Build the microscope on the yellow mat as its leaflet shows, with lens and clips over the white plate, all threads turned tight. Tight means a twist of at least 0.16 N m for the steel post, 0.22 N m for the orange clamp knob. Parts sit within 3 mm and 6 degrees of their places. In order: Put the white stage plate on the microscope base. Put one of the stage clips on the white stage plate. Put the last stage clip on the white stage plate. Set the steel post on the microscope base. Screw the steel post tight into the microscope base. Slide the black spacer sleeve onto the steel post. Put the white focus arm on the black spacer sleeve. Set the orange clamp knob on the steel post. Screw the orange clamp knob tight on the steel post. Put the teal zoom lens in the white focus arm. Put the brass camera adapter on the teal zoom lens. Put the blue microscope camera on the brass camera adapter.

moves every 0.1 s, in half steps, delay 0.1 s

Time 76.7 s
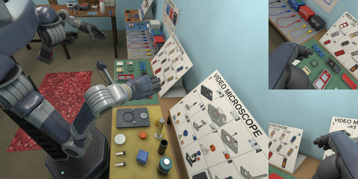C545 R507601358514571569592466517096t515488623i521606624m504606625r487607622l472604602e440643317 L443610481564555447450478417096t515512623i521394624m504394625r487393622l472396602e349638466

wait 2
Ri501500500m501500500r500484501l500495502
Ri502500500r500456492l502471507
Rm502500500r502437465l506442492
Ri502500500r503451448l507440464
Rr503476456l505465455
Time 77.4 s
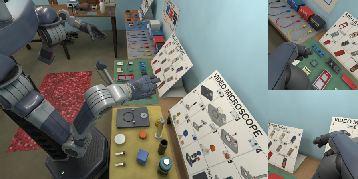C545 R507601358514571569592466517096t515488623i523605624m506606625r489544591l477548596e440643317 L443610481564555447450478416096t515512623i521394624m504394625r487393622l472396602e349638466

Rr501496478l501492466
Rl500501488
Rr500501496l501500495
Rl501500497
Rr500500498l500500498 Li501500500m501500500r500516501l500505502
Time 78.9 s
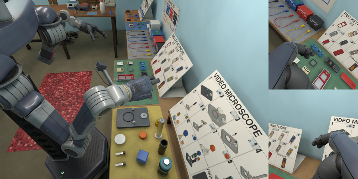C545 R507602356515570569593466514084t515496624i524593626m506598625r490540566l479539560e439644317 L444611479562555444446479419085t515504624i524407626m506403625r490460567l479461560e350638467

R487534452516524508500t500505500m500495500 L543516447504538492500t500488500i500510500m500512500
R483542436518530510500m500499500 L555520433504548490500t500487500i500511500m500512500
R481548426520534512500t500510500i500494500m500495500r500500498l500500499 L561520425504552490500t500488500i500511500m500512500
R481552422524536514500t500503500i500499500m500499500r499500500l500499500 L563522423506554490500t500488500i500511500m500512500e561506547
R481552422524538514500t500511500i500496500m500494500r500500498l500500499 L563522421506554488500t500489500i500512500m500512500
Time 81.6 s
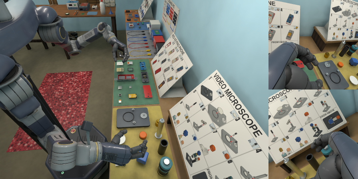C545 R499630314548548573585496447072t515503625i524590626m506590625r490540566l479539560e405657329 L478622433495557418400500507030t515476624i524431626m506431625r490460566l478461560e388636491

R488528520476448480500
R488530522474444478500
R488530524472442476500
R486532524472442476500
R486530526472442476500
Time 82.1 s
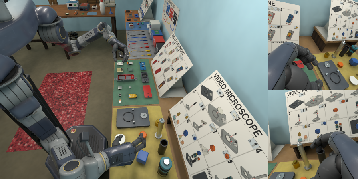C545 R495639320517560578595469503072t515503625i524590626m506590625r490540566l479539560e412656324 L478622433495557418400500507030t515476624i524431626m506431625r490460566l478461560e388636491

R486530526472442476500
R486530526472442478500
R486530526472444478500
R486530528474444476500
R486530528474442476500e527482462
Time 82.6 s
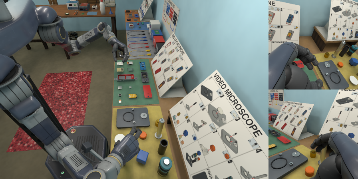C545 R491647326495576565573458554072t515503625i524590626m506590625r490540566l479539560e420653317 L478622433495557418400500507030t515476624i524431626m506431625r490460566l478461560e388636491

R484530528472442478500e519480450
R484530528472444478500e515478448
R484530528472444476500e515476448
R482532528472442476500e515474448
R479532530474442476500e517470450
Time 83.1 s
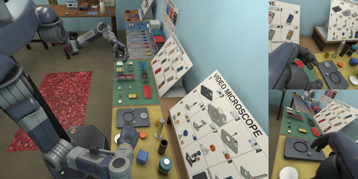C545 R486657332486592537522467592072t515503625i524590626m506590625r490540566l479539560e423647304 L478622433495557418400501507030t515476624i524431626m506431625r490460566l478461560e388636491

R479530530474444478500e519466450
R481530530472444478500e521462452
R480532528474444478500e525460452
R482528524478450480500e523460458
R486520518484466486500e521466468
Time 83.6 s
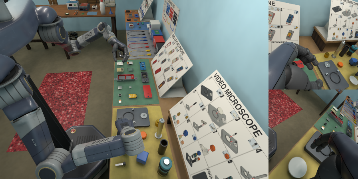C545 R482667338496600505461494592072t515503625i524590626m506590625r490540566l479539560e428638292 L478622433495557418400500507030t515476624i524431626m506431625r490460566l478461560e388636491

R490512512490480492500e516474480
R492504506496490496500e510486490
R496500504
hold
hold
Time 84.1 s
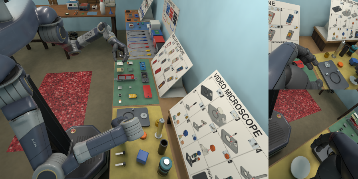C545 R481668340500600500452500588072t515503625i524590626m506590625r490540566l479539560e429635289 L478622433495557418400500507030t515476624i524431626m506431625r490460566l478461560e388636491

R498510500
R498520500
R498532500
R498538500
R498534500
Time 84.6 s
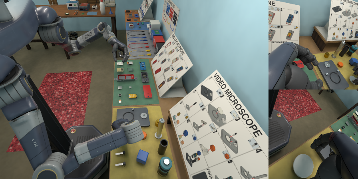C545 R481675339500600500452500588072t515503625i524590626m506590625r490540566l479539560e428637290 L478622433495557418400500507030t515476624i524431626m506431625r490460566l478461560e388636491

R498526502
R496518502
R496514502
hold
R498502502
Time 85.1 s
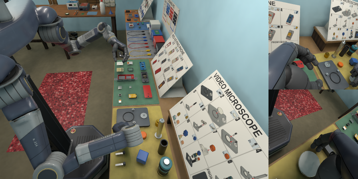C545 R481680339500600500452500588072t515503625i524590626m506590625r490540566l479539560e427638291 L478622433495557418400500507030t515476624i524431626m506431625r490460566l478461560e388636491

Rt500503500i500497500m500496500
Rt500504500i500496500m500495500
Rt500504500
Rt500504500i500496500m500495500
Rt500504500i500496500m500495500
Rt500504500i500496500m500495500
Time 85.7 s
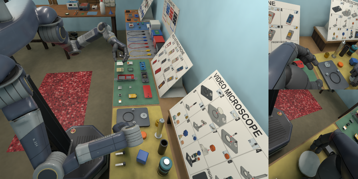C545 R481680339500600500452500588062t515508625i524585626m506584625r490540566l479539560e427638291 L478622433495557418400500507030t515476624i524431626m506431625r490460566l478461560e388636491

Rt500504500i500496500m500495500
Rt500504500i500495500m500495500
Rt500504500i500495500m500495500
Rt500499500i500495500m501500500
Rt500502500i500499500m500499500l500500499
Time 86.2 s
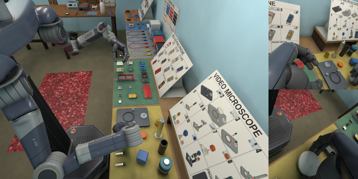C545 R481680339500600500452500588053t515511625i524579626m506579626r490540566l479539560e427638291 L478622433495557418400500507030t515476624i524431626m506431625r490460566l478461560e388636491

Rt500505499m500498499r500500498l500500498
Rt500507499m500497499r500500497l501500497
Ri500498499
Rt500505500r500500497l501500497
hold
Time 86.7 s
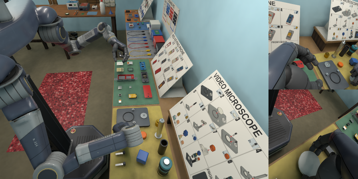C545 R481680339500600500452500588053t515511624i524580625m506579625r490540563l479539557e427638291 L478622433495557418400500507030t515476624i524431626m506431625r490460566l478461560e388636491

Ri499497500r500501498l500501498
hold
hold
R498490502
R498480502
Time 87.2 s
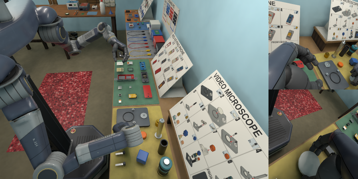C545 R481680339500600500452500588053t515511624i524579625m506579625r490541561l479540555e427638291 L478622433495557418400500507030t515476624i524431626m506431625r490460566l478461560e388636491

R498472502
R498468504500504500500
R502470516500522500500e500496496
R505476530500542500500
R507488540500554500500
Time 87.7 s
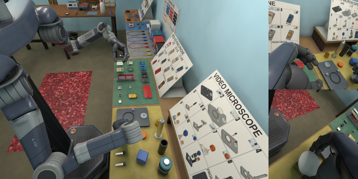C545 R482672341500600500463500593053t515511624i524579625m506579625r490541561l479540555e426638291 L478622433495557418400500507030t515476624i524431626m506431625r490460566l478461560e388636491

R509498544500558500500
R509502544500560500500
R509502544500562500500
R509502544500562498500
R509500544500560498500e473524532
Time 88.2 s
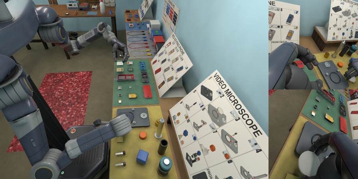C545 R486672354500600500524500597053t515511624i524579625m506579625r490541561l479540555e416647299 L478622433495557418400500507030t515476624i524431626m506431625r490460566l478461560e388636491

R509500544500560500500e479522532
R509502544500562500500e483522538
R511502546500562500500e487520542
R511500546500560498500e493514540
R509502542498558498500
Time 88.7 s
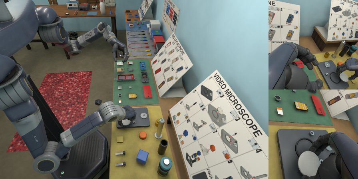C545 R489672366500600500574500568053t515511624i524579625m506579625r490541561l479540555e411653310 L478622433495558418400500507030t515476624i524431626m506431625r490460566l478461560e388636491

R507502538498554500500
R505500530500542500500
R504500520500526498500
R500502510500512498500
hold
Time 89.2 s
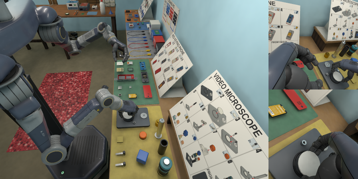C545 R491672373500600500592500540053t515511624i524579625m506579625r490541561l479540555e414654315 L478622433495557418400500507030t515476624i524431626m506431625r490460566l478461560e388636491

hold
hold
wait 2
R496500500
hold
hold
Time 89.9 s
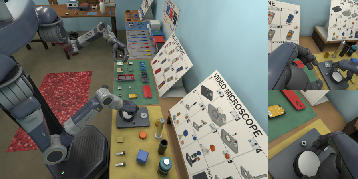C545 R491672372500600500592500540053t515511624i524579625m506579625r490541561l479540555e413654316 L478622433495557418400500507030t515476624i524431626m506431625r490460566l478461560e388636491

hold
R502508500
R504516500
R502518500
R500514502
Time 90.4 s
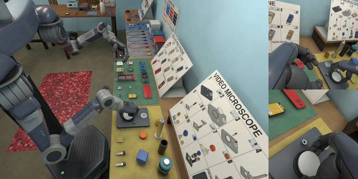C545 R492675372500600500592500540053t515511624i524579625m506579625r490541561l479540555e412655316 L478622433495557418400500507030t515476624i524431626m506431625r490460566l478461560e388636491

R498510502
hold
hold
Rt500504500i500499500m500498500
Rt500501500m500499500
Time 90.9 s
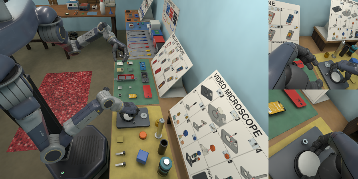C545 R492676372501600500592499540053t515511624i524579625m506578624r490541561l479540555e411655316 L478622433495557418400501507030t515476624i524431626m506431625r490460566l478461560e388636491

Rt500499500i500501500m500501500
Rt500498500i500502500m500503500
Rt500497500i500504500m500504500
Rt500496500i500505500m500506501
Rt500495500i500506500m500510501r500500502l500500502
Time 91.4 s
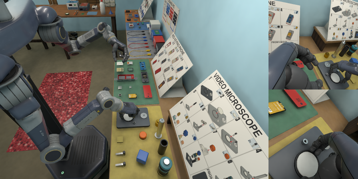C545 R492676372501600500592499540059t515507624i524583625m506580624r490541561l479540555e411655316 L478622433495557418400501507030t515476624i524431626m506431625r490460566l478461560e388636491

Rt500497500m500511502
Rt500501500i500503500m500505501r500499503l500500503
Rt500501500m500500501r500500502
Rm500498500r500500502
Rr500500502l500499501
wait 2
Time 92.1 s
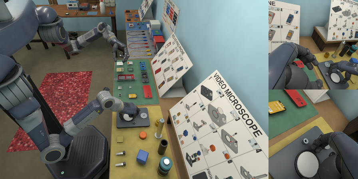C545 R492676372500600500592500540066t515506624i524587625m506587625r491540566l478539559e411655316 L478622433495557418400500507030t515476624i524431626m506431625r490460566l478461560e388636491

R498486502l500500501
R496470500t500504500i500496500m500496500
R496452494t500512500i500488500m500488500
R496442482500498500500t500512500i500488500m500488500
R493462446500494500500t500511500i500488500m500488500e500494474
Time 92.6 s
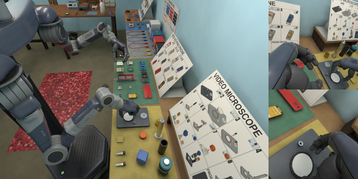C545 R492666370501600500591499541048t515515624i524578625m506578626r491540566l478539560e416653314 L478622433495557418400500507030t515476624i524431626m506431625r490460566l478461560e388636491

R488490410500492502500t500510500i500493500m500494500
R486502394500490502500t500509500i500495500m500495500
R486504394500488500500t500503500i500495500m500495500
R488504394498490500500t500503500i500497500
R488504396498490500500t500503499i500497499m500497499r500500499l501500499
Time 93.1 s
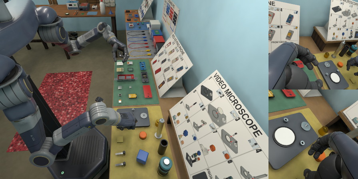C545 R489666342500600500587499549029t515524624i524568625m506569626r491540566l478539560e403655313 L478622433495557418400501507030t515476624i524431626m506431625r490460566l478461560e389636491

R488504402498490500500t500502500i500499500m500499500r499500500l501500500e486492472
R490504412500490500500
R491502436
R493500462498496502500
R496500484
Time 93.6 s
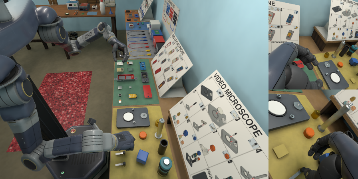C545 R487666321500600500584500555026t515526624i524567625m506568626r490540566l479539559e400654308 L478622433495558418400501507030t515476624i524431626m506431625r490460566l478461560e389636491

R498500498
hold
hold
hold
R498510502
R498520502
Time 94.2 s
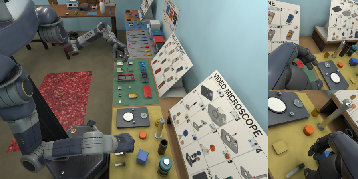C545 R487668321500600500583500555026t515526624i524567625m506568626r490540566l479539560e400654308 L478622433495557418400500507030t515476624i524431626m506431625r490460566l478461560e389636491

R498532502
R498538500
R498534500
R498526502
R498518502
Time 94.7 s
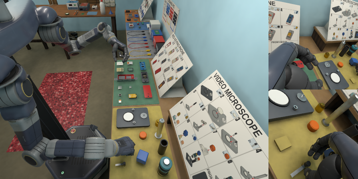C545 R487676321500600500583500555026t515526624i524567625m506568626r490540566l479539560e398656314 L478622433495557418400500507030t515476624i524431626m506431625r490460566l478461560e389636491

R496514502
R496508502
hold
hold
Rt500504500i500496500m500495500
Rt500505500i500495500
